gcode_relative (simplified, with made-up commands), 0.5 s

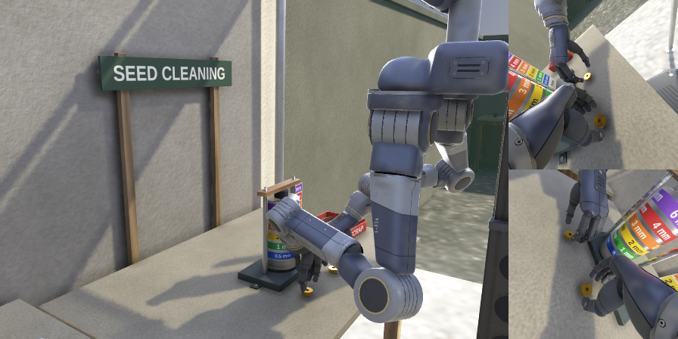R 326 -82 41, 0 0 -100, 71 70 0, 44, tips 15 17 124, 21 76 126, 4 76 125, -13 77 122, -27 79 109. L 328 77 40, 0 0 -100, -8 100 0, 45, tips 15 -17 124, 21 -77 126, 4 -76 125, -13 -77 122, -28 -79 109. Base. Camera -139 1008 561, 55 -81 -21, -83 -56 0

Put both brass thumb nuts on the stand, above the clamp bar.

T1 G91 G1 X0.9 Y-1.4 Z-0.5 A0.0 B0.0 C0.0 S44.0
T2 G91 G1 X0.0 Y-0.1 Z-0.7 A0.0 B0.0 C0.0 S45.0
